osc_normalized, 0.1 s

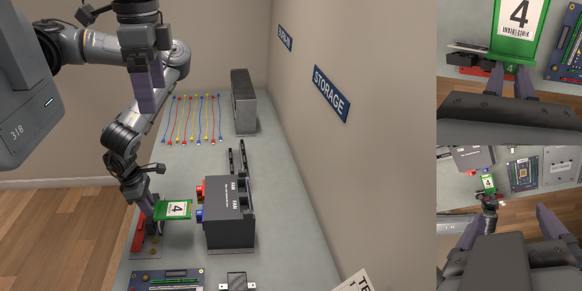R 381 -89 597, 0 0 -100, 0 -100 0, 94. L 269 48 149, 21 0 -98, 0 -100 0, 23. Base. Camera 499 -557 806, -1 82 -58, 100 -2 -4

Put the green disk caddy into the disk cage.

[0.000, 0.000, 0.000, 0.000, 0.000, 0.000, -1.00, 0.068, -0.003, -0.005, 0.000, 0.000, 0.000, 0.71, 0.000, 0.000, 0.000]
